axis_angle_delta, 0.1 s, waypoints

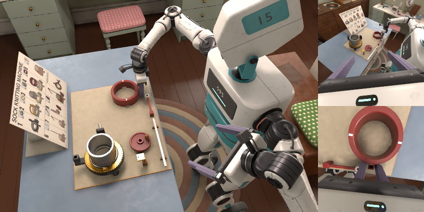R 351 -380 22, 3 0 -100, -17 -99 0, 30. L 337 228 431, 22 -73 -64, -86 -45 22, 128. Base. Camera 612 559 1161, -22 -57 -79, -93 38 -2

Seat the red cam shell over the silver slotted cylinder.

right position: 0.1 0.0 0.1; rotation: -0.84 -0.54 0.05 0.2; gripper: 0.0
left position: 0.1 0.0 0.0
base: 0.0 0.0 0.0
